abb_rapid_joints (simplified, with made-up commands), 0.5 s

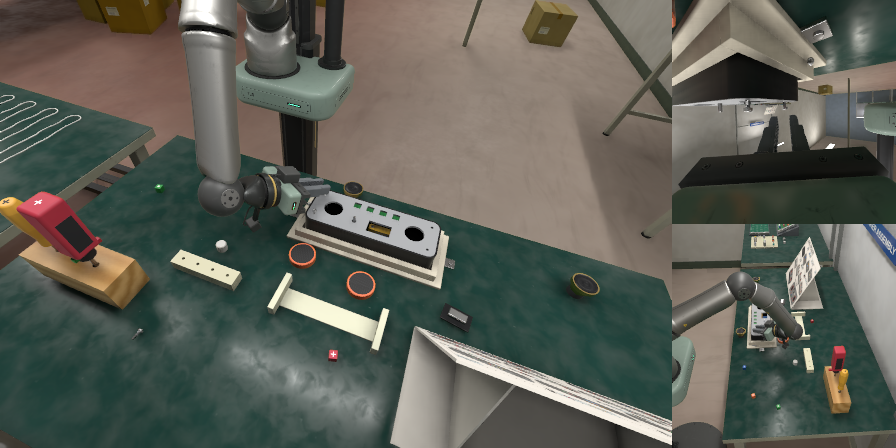R joints -17 62 3 86 48 88 23, 411 308 86, -77 54 -35, -56 -83 -6, 16. Torso joints 543. Base. Camera 888 486 550, -63 -18 -76, -34 94 6
MoveAbsJ [-17.3,62.0,2.7,86.4,47.7,88.1,22.8], v10, fine, tool0;
g_MoveTo 15.7;
Set_torso [543.4];
Set_base [0.0,0.0,0.0];

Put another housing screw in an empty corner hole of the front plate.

MoveAbsJ [-16.6,59.7,-3.5,74.3,38.9,85.5,24.0], v300, fine, tool0;
Set_base [0.0,-0.2,0.0];
